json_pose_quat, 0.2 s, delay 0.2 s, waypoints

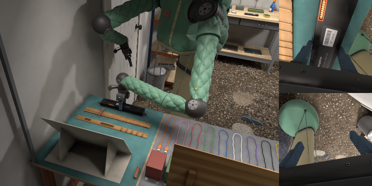R 226 -394 86, -29 0 -96, -19 -98 6, 110. L 533 55 28, 0 0 -100, -77 -64 0, 58. Base. Camera 1153 1152 1004, -47 -68 -57, -84 53 6
{"right": {"position": [0.226, -0.394, 0.086], "rotation": [0.014, 0.985, -0.096, -0.144], "gripper": 0.110}, "left": {"position": [0.533, 0.055, 0.028], "rotation": [0.001, 0.904, -0.427, 0.000], "gripper": 0.058}, "base": [0.000, 0.000, 0.000]}

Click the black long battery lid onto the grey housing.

{"right": {"position": [0.225, -0.394, 0.087]}, "left": {"position": [0.532, 0.055, 0.012], "rotation": [0.001, 0.903, -0.430, -0.001], "gripper": 0.048}}
